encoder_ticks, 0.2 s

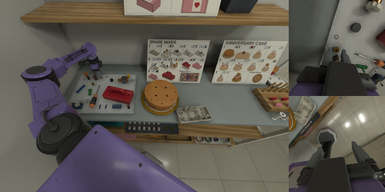R joints 163 73 56 118 8 -151 109, 341 -319 375, 0 0 -100, 0 -100 0, 94. L joints 89 80 77 63 -56 -92 -38, 455 651 47, 0 0 -100, -75 -66 0, 30. Torso joints 780. Base. Head 31 55. Camera 112 37 624, 49 29 -82, 52 -86 0
3907,2884,2687,3389,2137,327,3286,94,3057,2953,2924,2765,1406,1002,1613,30,780,0,0,2048,2401,2675

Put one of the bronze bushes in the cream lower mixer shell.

3907,2884,2687,3388,2136,327,3286,94,3038,2944,2913,2753,1407,1035,1593,30,780,0,0,2048,2400,2675
